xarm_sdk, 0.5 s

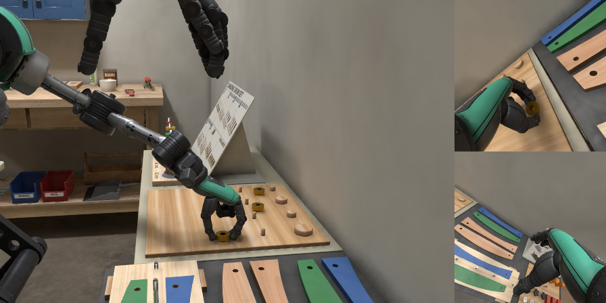R 417 -384 414, 0 0 -100, 100 0 0, 96, tips 15 -12 123, 21 106 124, 4 106 125, -13 107 122, -28 104 102. L 538 43 15, 1 1 -100, -99 -10 -1, 28, tips 15 -24 124, 24 -68 125, 6 -66 125, -10 -40 66, -21 -39 60. Base. Camera 439 -808 445, 12 95 -27, 99 -12 1
right.set_servo_cartesian([417.4, -384.3, 413.9, -179.9, 0.1, 90.0])
right.set_gripper_position(850)
right.move_thumb(15.0, -12.0, 123.1)
right.move_index(21.1, 105.6, 124.2)
right.move_middle(4.0, 106.2, 125.3)
right.move_ring(-12.5, 106.7, 121.6)
right.move_little(-28.1, 104.4, 102.2)
left.set_servo_cartesian([537.7, 43.5, 15.2, -179.2, 0.7, -84.3])
left.set_gripper_position(251)
left.move_thumb(15.3, -23.6, 124.5)
left.move_index(23.5, -68.0, 125.2)
left.move_middle(6.3, -65.8, 125.3)
left.move_ring(-9.6, -39.9, 66.4)
left.move_little(-21.3, -39.3, 59.8)
base.move(0.0, 0.0, 0.0)

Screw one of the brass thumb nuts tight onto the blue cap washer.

right.set_servo_cartesian([417.3, -384.2, 414.0, -179.9, 0.1, 90.0])
right.move_thumb(14.9, -11.9, 123.1)
left.set_servo_cartesian([534.1, 53.7, 24.9, -179.2, 0.7, -84.3])
left.set_gripper_position(91)
left.move_thumb(15.7, -35.3, 122.0)
left.move_index(22.9, -62.7, 124.1)
left.move_middle(6.4, -61.7, 123.1)
left.move_ring(-9.5, -39.9, 61.2)
left.move_little(-20.3, -39.4, 55.2)
base.move(-0.1, -0.2, 0.0)
